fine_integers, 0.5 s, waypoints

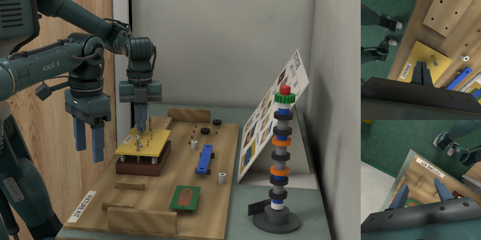R 347 -221 157, 0 0 -100, -70 71 0, 66. L 380 130 93, 1 0 -100, 97 25 1, 2. Base. Camera 669 -1205 557, -13 94 -31, 99 14 1
34681,-22128,15657,11856,-29080,-46,6576,38028,12980,9302,19190,24728,50,201,0,0,0

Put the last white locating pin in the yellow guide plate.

34691,-22118,15649,11856,-29079,-46,6576,37947,12956,9018,19190,24736,36,0,-14,24,0
